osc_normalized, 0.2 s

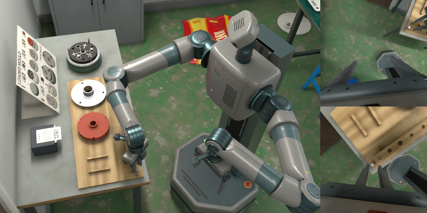R 601 -14 79, -1 0 -100, -93 -36 1, 33. L 470 285 293, 0 0 -100, 0 -100 0, 128. Base. Camera 1064 694 1608, -39 -48 -79, -80 60 3

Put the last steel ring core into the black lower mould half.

[0.000, 0.004, -0.022, 0.000, 0.000, 0.000, 0.48, 0.000, -0.003, 0.001, 0.000, 0.000, 0.000, -1.00, 0.000, 0.000, 0.000]
